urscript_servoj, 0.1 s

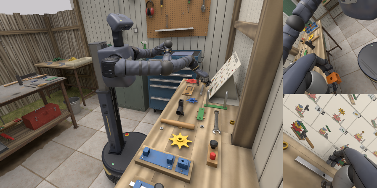R joints 83 -14 -89 49 47 -80 80, 646 135 52, 0 0 -100, 98 -22 0, 43, tips 15 18 124, 24 75 125, 6 76 125, -10 40 66, -21 39 60. L joints 55 69 -40 128 114 -81 -37, 350 202 151, 1 0 -100, 6 100 0, 20, tips 17 -28 124, 24 -63 126, 6 -62 125, -10 -43 56, -22 -42 51. Torso joints 648. Base. Camera 455 -1002 508, -24 87 -42, 97 23 -8
servoj([1.4508, -0.2518, -1.5499, 0.8470, 0.8117, -1.3922, 1.3911]) # right
rq_move(142) # right
set_thumb([0.015, 0.018, 0.124]) # right
set_index([0.024, 0.075, 0.125]) # right
set_middle([0.006, 0.076, 0.125]) # right
set_ring([-0.010, 0.040, 0.066]) # right
set_little([-0.021, 0.039, 0.060]) # right
servoj([0.9629, 1.2091, -0.6964, 2.2416, 1.9872, -1.4102, -0.6483]) # left
rq_move(203) # left
set_thumb([0.017, -0.028, 0.124]) # left
set_index([0.024, -0.063, 0.126]) # left
set_middle([0.006, -0.062, 0.125]) # left
set_ring([-0.010, -0.043, 0.056]) # left
set_little([-0.022, -0.042, 0.051]) # left
set_torso([0.648])
set_base([0.000, 0.000, 0.0000])

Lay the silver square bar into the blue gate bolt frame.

servoj([1.4623, -0.2484, -1.5425, 0.8526, 0.8182, -1.4017, 1.3854]) # right
rq_move(157) # right
set_thumb([0.015, 0.022, 0.124]) # right
set_index([0.024, 0.071, 0.125]) # right
set_middle([0.006, 0.072, 0.125]) # right
set_ring([-0.010, 0.041, 0.066]) # right
servoj([0.9902, 1.2004, -0.6899, 2.2359, 2.0037, -1.4306, -0.6308]) # left
rq_move(241) # left
set_thumb([0.019, -0.047, 0.118]) # left
set_index([0.023, -0.053, 0.123]) # left
set_middle([0.006, -0.053, 0.121]) # left
set_torso([0.639])
